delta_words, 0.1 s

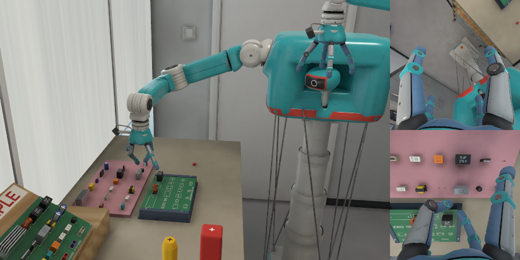R -182 570 1191, -2 100 3, 77 -1 64, 16, tips 0 -15 123, 93 0 112, 0 15 123, -97 0 108. L 380 209 1063, 0 100 0, -98 0 19, 126, tips 0 73 123, 73 0 123, 0 -73 123, -73 0 123. Base. Camera 1512, 1 35 94, 100 -2 0

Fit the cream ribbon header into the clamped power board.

R left 38 up 3 away 14 tipaway 1 cw 24 tipleft 1 close 2t500501500i504500497m500499501r500500500 L right 0 tipaway 0 B500500500
